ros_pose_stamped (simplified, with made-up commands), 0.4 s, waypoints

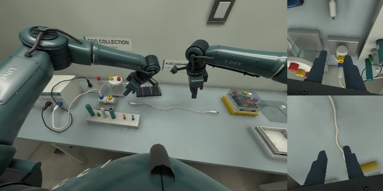R 506 -186 147, 5 -27 -96, 99 -8 7, 31. L 503 144 125, 13 57 -81, -97 23 1, 30. Base. Camera 111 10 483, 72 9 -69, 12 -99 0
right_pose: {position: {x: 0.5057, y: -0.1865, z: 0.1471}, orientation: {x: 0.730, y: 0.669, z: -0.075, w: 0.116}}
right_gripper: {position: 0.0305}
left_pose: {position: {x: 0.5033, y: 0.1442, z: 0.1250}, orientation: {x: -0.588, y: 0.748, z: 0.194, w: 0.237}}
left_gripper: {position: 0.0305}
base: {forward: 0.0000, left: 0.0000, turn_left: 0.000}

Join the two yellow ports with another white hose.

right_pose: {position: {x: 0.5169, y: -0.3052, z: 0.0650}, orientation: {x: 0.669, y: 0.682, z: -0.209, w: 0.209}}
left_pose: {position: {x: 0.5221, y: 0.0890, z: 0.0616}, orientation: {x: -0.653, y: 0.693, z: 0.212, w: 0.219}}
base: {forward: 0.0002, left: 0.0001, turn_left: 0.000}
